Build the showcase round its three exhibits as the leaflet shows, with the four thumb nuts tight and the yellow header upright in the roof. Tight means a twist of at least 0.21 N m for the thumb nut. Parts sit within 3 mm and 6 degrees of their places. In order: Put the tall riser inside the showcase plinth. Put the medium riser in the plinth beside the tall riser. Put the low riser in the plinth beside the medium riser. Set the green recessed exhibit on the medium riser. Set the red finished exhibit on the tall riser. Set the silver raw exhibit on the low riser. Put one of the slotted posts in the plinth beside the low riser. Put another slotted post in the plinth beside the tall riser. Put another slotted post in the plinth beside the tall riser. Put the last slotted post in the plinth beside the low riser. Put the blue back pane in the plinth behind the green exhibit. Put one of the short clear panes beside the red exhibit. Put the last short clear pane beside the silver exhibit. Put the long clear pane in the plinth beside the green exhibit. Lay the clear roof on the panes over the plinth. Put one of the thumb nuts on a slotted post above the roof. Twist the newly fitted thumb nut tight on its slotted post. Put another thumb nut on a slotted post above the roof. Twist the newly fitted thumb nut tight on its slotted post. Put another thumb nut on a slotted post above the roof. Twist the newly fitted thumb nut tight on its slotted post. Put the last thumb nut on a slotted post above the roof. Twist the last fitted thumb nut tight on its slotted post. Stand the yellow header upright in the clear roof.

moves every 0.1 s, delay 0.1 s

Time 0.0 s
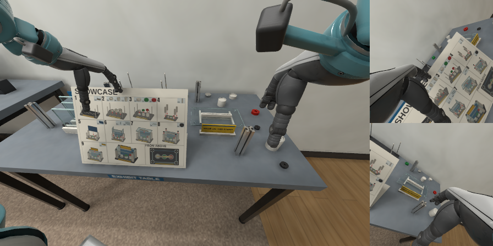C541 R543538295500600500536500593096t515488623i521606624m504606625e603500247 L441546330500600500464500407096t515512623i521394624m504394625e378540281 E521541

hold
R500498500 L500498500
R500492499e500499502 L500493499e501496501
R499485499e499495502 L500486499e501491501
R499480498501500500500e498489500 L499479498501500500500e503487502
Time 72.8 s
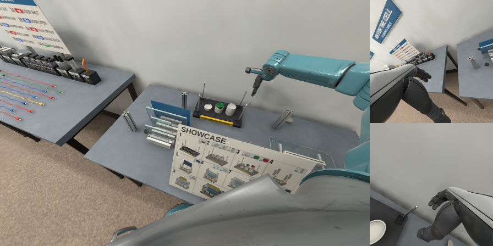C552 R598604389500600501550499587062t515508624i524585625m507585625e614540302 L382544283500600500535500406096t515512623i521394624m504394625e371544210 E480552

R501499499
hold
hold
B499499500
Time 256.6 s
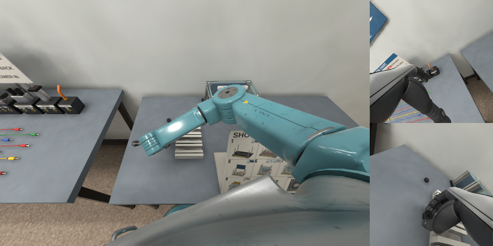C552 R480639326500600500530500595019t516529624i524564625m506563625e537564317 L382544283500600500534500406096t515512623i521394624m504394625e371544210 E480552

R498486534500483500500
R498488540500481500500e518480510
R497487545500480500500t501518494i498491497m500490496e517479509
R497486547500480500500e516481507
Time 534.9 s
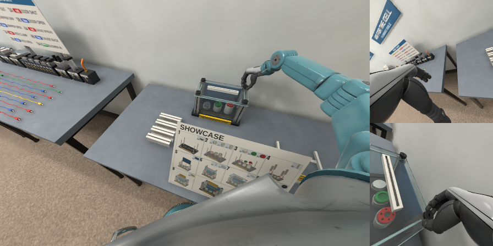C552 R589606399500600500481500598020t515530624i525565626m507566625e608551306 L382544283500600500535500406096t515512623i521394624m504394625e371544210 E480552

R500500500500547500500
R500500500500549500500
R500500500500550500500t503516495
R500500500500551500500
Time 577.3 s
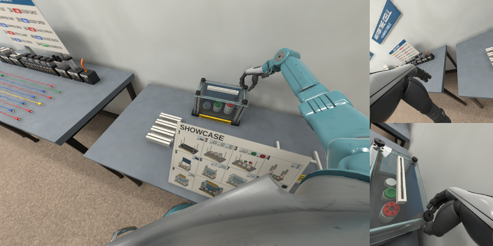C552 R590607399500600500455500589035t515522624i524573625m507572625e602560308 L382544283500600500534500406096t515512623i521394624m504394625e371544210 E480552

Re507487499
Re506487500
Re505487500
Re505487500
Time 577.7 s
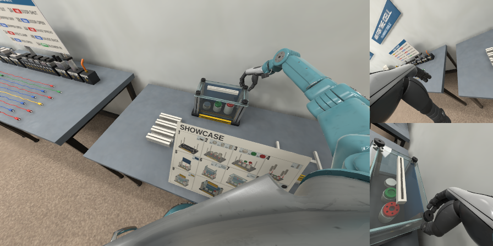C552 R590607399500600500455500589035t515522624i524573625m507572625e604555308 L382544283500600500534500406096t515512623i521394624m504394625e371544210 E480552

Re504487501
Re503488501
Re502488501
Re501488501
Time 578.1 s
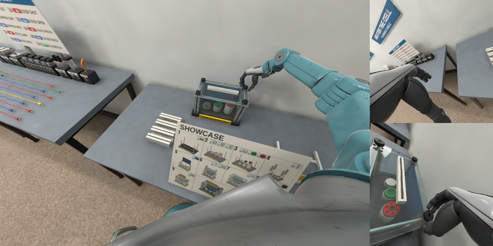C552 R590607399500600500455500589035t515522624i524573625m507572625e605551308 L382544283500600500535500406096t515512623i521394624m504394625e371544210 E480552

Re501488502
Re500489502
Re500489502
Re499489502
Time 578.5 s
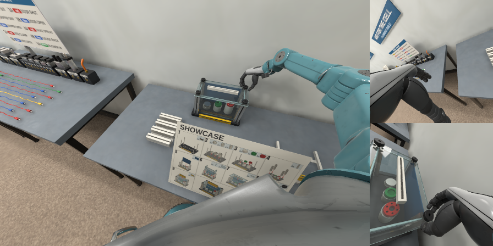C552 R590607399500600500455500589035t515522624i524573625m507572625e606546309 L382544283500600500535500406096t515512623i521394624m504394625e371544210 E480552

R501500500
hold
hold
hold
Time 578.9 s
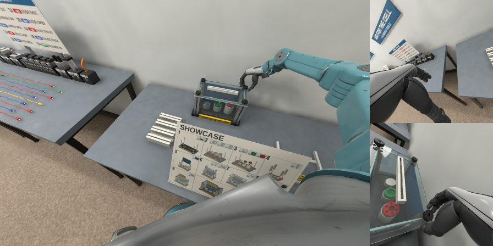C552 R590607399500600500455500589035t515522624i524573625m507572625e605544309 L382544283500600500535500406096t515512623i521394624m504394625e371544210 E480552

R500500500500501500500t501503500i500498500m500497500
R500499500500502500500t501505500i500493500m500492500
R500499500500502500500i500489500m500493500
Rt500504500i500496500m500495500
Rt500503500i500501500m500500499
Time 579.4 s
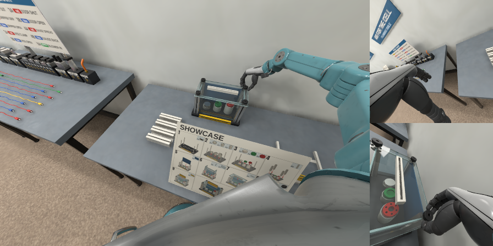C552 R590607399500600500456500590025t515526624i524566625m507567626e606543309 L382544283500600500535500406096t515512623i521394624m504394625e371544210 E480552

Rt500503500m500501500
Rt500504499i499496499m500496499
Rt501517495i498489497m499488496
Rt503528489i497483495m499482493
R501500500500505500500t503532486i497482494m499481491
R501500499500512500500t503529488i498484495m499483493
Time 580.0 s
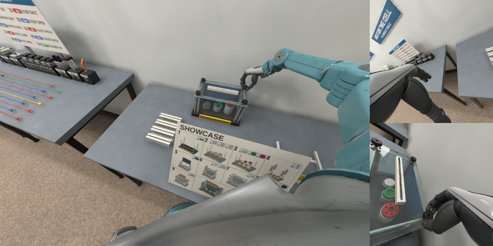C552 R590607399500600500456500590020t516530624i524565625m506565625e606543309 L382544283500600500535500406096t515512623i521394624m504394625e371544210 E480552

R501500499500520500500t501522492i499488497m499487495
R500500499500528500500t502523491i498487496m499486494e505486498
R500500500500530500500t503524491
R501500500500527500500t504519494i498490497m500488495
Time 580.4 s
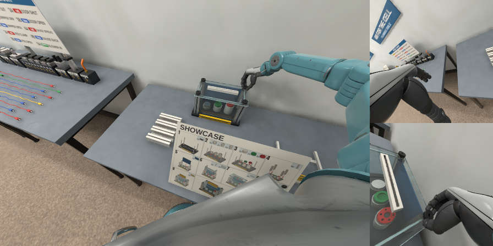C552 R589607399500600500482500598019t513531623i524564625m506565625e608540308 L382544283500600500535500406096t515512623i521394624m504394625e371544210 E480552

R501500500500524500500
R501500500500523500500t506520493i498489497m500487495
R501500500500522500500t506521493
R501500499500522500500t507520493i498490497
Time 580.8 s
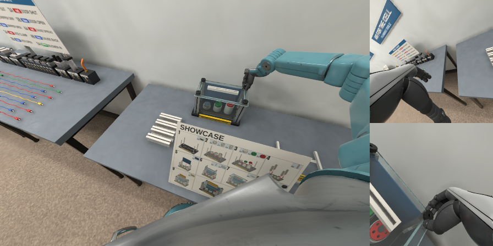C552 R589607399500600500517500598019t512530624i525563625m506565625e607537309 L382544283500600500535500406096t515512623i521394624m504394625e371544210 E480552

R501500499500518500500m499488495
Rt507519494i497491497
Rt508518494
hold
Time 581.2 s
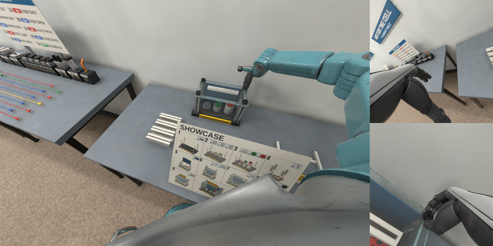C552 R589607399500600501539500592018t512530623i525563625m506565625e604537310 L382544283500600500535500406096t515512623i521394624m504394625e371544210 E480552

hold
hold
R502500499500509500500
R501500499500515500500t510518494
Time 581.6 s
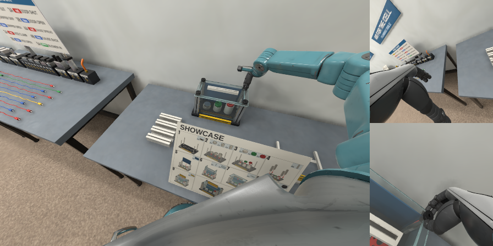C552 R589607399500600501540500592019t512530623i524563625m506565625e604537311 L382544283500600500534500406096t515512623i521394624m504394625e371544210 E480552

R501500499499512500500
hold
hold
hold
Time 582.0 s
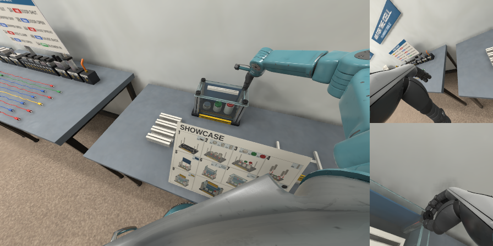C552 R589607399500600500551500586019t513530624i524563625m506565625e602537312 L382544283500600500535500406096t515512623i521394624m504394625e371544210 E480552

R502500499500501500500
hold
Rt510519494
hold
hold
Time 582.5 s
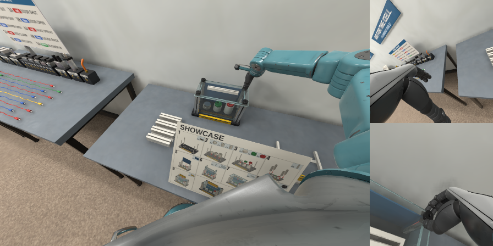C552 R589607399500600501551499586019t513530624i524563625m506565625e602537312 L382544283500600500535500406096t515512623i521394624m504394625e371544210 E480552

R501500499499509500500
R501500499499516500500e488498508
R501500499500513500500
hold
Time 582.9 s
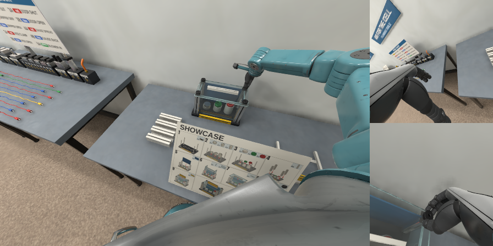C552 R589607399500600500560500580019t514530624i524563625m506564625e600537314 L382544283500600500535500406096t515512623i521394624m504394625e371544210 E480552

hold
hold
hold
R501500499t508515496i498493498m500492497
Rt503505499i499497499m500497499
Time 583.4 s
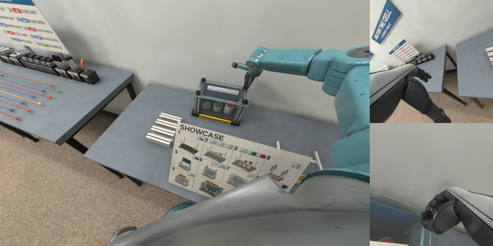C552 R589606399500600501563499577019t514529624i524563625m506565625e599537314 L382544283500600500534500406096t515512623i521394624m504394625e371544210 E480552

R501500499499500500500t500499500i500501500m500501500
R501500499499496500500t500499500i500501500m500501500
R500500499499478501500t500499500i500502500m500502500
R500500499500462501500t500498500i500502500m500503500
R501500499501469500500t500494500i500505500m500506500
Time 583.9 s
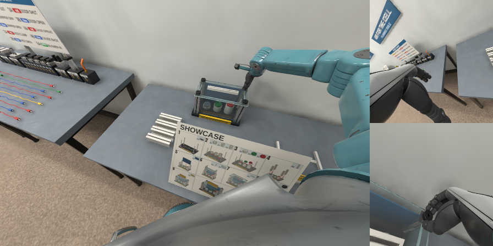C552 R590606399500600500546500589024t513527624i525567625m506566625e602537313 L382544283500600500534500406096t515512623i521394624m504394625e371544210 E480552

Rt501494500i499506500
R498500501
Ri499502500
Rt501499500
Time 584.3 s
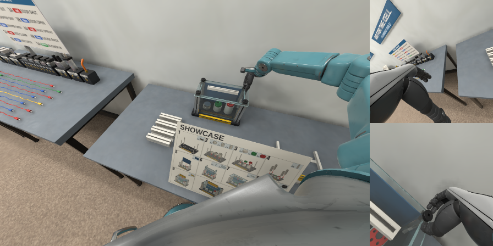C552 R590606399500600501528499596035t514522624i524573625m506572625e606537309 L382544283500600500535500406096t515512623i521394624m504394625e371544210 E480552

R499500500500498500500t501505500i500494500m500495500
R497500500499496500500t501510500i500489500
R497500500499496500500i500495500m500495500
Rt500503500i500494500m500495500
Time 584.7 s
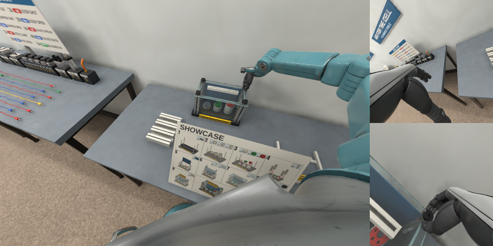C552 R589606399500600500525500597024t515528624i524566626m506568626e606537309 L382544283500600500535500406096t515512623i521394624m504394625e371544210 E480552

Rt500503499i500496499m500497499
Rt502516495i499489497m500491496
Rt503528490i498485495m499486494
Rt503528489i497485495m499486494
Rt503528489i497485495m500485494
Rt502525490m500486494
Rt502524491i498486496m500486495
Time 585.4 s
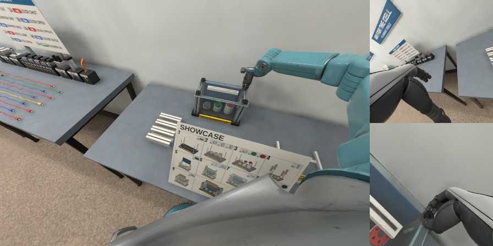C552 R589607399500600500524500597018t516531624i524563625m506566625e606537309 L382544283500600500535500406096t515512623i521394624m504394625e371544210 E480552

R500500500500501500500t502522492i498487496m499487495
R500500500500507500500t502521493i498488496m500488496e497496501
R500500500500513500500t501519494i498489497m500489496
R500500500500516500500t502518494i498490497
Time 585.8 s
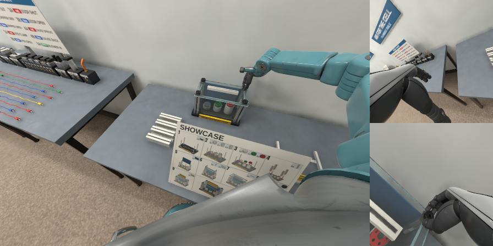C552 R589607399500600500530500595019t515531624i524563626m506566625e605537310 L382544283500600500534500406096t515512623i521394624m504394625e371545210 E480552

R500500499500516500500t503517495i498491497m500489496
R501500499500516500500t505515495i498492497m500491496
R501500499500517500500t506514496i498493498
R501500499500517500500m499490496
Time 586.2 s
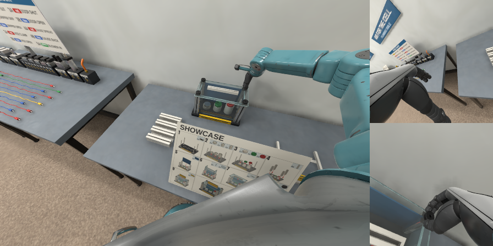C552 R588607400500600500551500586019t511531624i524562625m507567626e602537312 L382544283500600500535500406096t515512623i521394624m504394625e371544210 E480552

R501500499500516500500t508515495i498492497m499488496
R501500498499511500500t508517495
Rt509517495i498491497m499488496
Rt509518494i498490497m498487495
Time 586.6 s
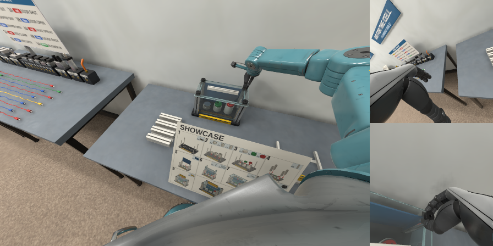C552 R588607400500600500565500576019t511531623i524562625m507568626e598537314 L382544283500600500535500406096t515512623i521394624m504394625e371544210 E480552

Rt510519494m498486495
Rm499486495
hold
Rt511518494m500487495
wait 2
Rt506509498i498495499m499493498
R501500499500500500500t499500500i499500500m499500500
Rt500499500i500501500m500501500
R501500499500498500500t500499500i500501500m500502500
R501500499500488500500t501498500i500502500
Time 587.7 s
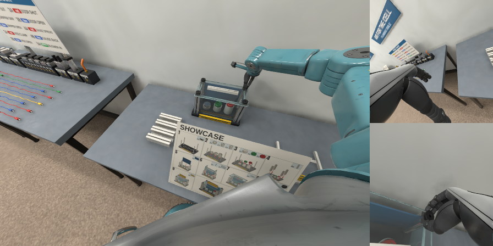C552 R589607400500600500565500576022t511529624i525564626m506569626e599537315 L382544283500600500535500406096t515512623i521394624m504394625e371544210 E480552

R501500499500476500500t500497500i500502500m500502500e516497490
R500500499500470500500t502493500i500508499m500505499
R500500500500471500500i499509499m500503499
R500500501500482500500t503495501i499506500m500501500
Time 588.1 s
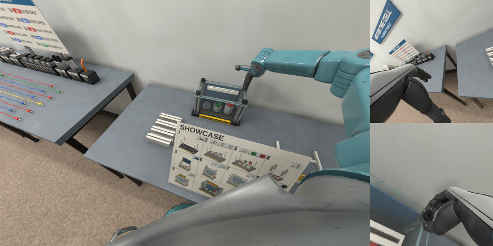C552 R589607399500600500536500593031t512525624i525570625m506572625e605537310 L382544283500600500535500406096t515512623i521394624m504394625e371544210 E480552

Ri499501500
hold
Rt501500500
hold
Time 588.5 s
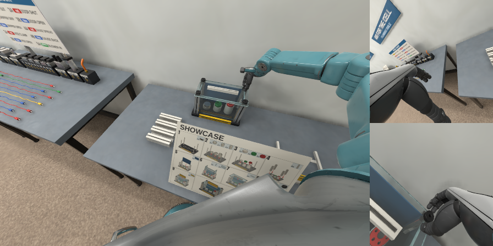C552 R589607400500600500526500596036t515521625i524573625m506572626e606537310 L382544283500600500535500406096t515512623i521394624m504394625e371544210 E480552

R500500499500498500500t500506500i500495500m500494500
R501500499500496500500i500489500
Rt500505500m500494500
R501500500500498500500t500505500i500495500m500499500
Rt500505500i499501500
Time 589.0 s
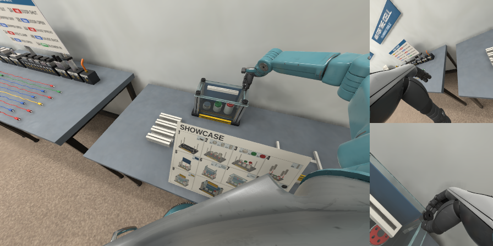C552 R589606399500600500523500597025t515527625i524565626m506567626e606537309 L382544283500600500534500406096t515512623i521394624m504394625e371544210 E480552

R501500499500500500500t501508498i499495499m500495498
Rt502518494i498489497m500489496
Rt502521492i498486495m500487495
Rt501516494i498489496m500490496
Rt501518494i498489497m499490496
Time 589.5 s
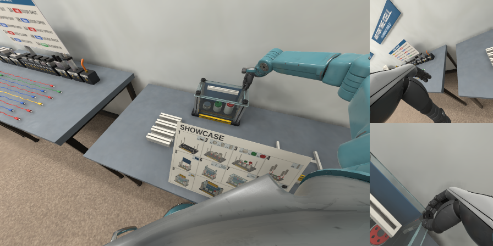C552 R589607399500600500522500598020t516530624i524564625m507566625e606537309 L382544283500600500535500406096t515512623i521394624m504394625e371544210 E480552

Rt501521492i498488496m499489495
R501499499500501500500t501523492i498487496m499488495
R501499499500507500500
R501499499500513500500t501522492
R501499499500516500500
R501499499500517500500t503521492i498489496
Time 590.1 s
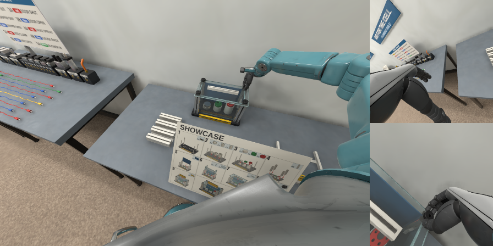C552 R589607399500600500531500595019t514530624i524563625m506566625e606537309 L382544283500600500535500406096t515512623i521394624m504394625e371544210 E480552

R501500499500517500500
R502499499499517500500t506519493e489497508
R501499499499517500500
R501499499500516499500
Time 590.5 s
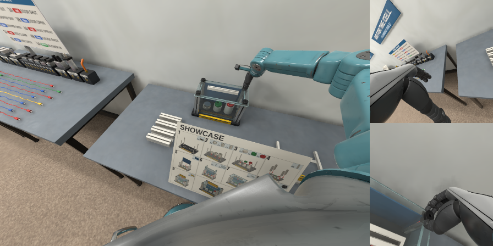C552 R589607399499600500551500586019t512531623i525563625m506566625e602537312 L382544283500600500535500406096t515512623i521394624m504394625e371544210 E480552

R501499499500511499500
Rt509520494
hold
Rt511520494i497489497
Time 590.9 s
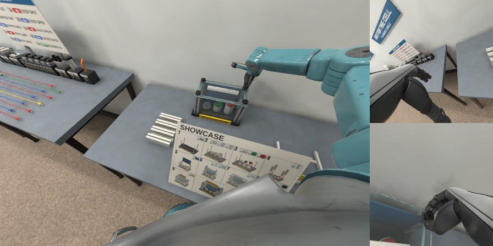C552 R589607399500600500563500577018t510531623i525562625m506566625e599537314 L382544283500600500535500406096t515512623i521394624m504394625e371544210 E480552

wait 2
R502499498500509500500t512518494i497490496m500488495
R501499498500515500500t512517495i497491497m500489496
R501500498500512500500t512516495
hold
